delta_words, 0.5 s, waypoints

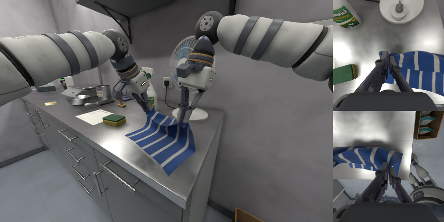R 56 133 314, -21 98 -2, 76 15 -63, 2. L -74 136 429, 26 85 46, 79 9 -61, 2. Camera 1161, 0 34 94, 100 0 0

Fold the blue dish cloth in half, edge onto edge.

R left 46 down 53 near 47 cw 7 tipright 9 close 2 L left 33 down 50 near 32 tipnear 10 cw 6 tipleft 9 close 2
